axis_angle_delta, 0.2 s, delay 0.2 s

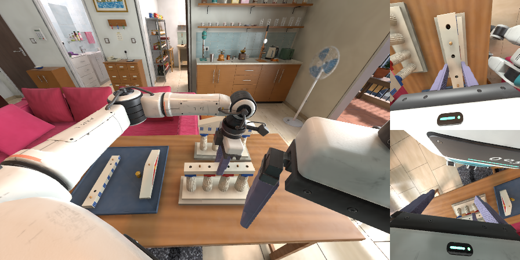R 248 -60 374, 0 0 -100, 1 100 0, 128. L 459 109 181, -6 10 -99, -88 -48 0, 40. Base. Camera 146 42 593, 69 38 -61, 48 -88 0

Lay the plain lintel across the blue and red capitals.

right position: 0.0 0.0 0.0
left position: 0.0 0.0 0.0; gripper: 5.0
base: 0.0 0.0 0.0
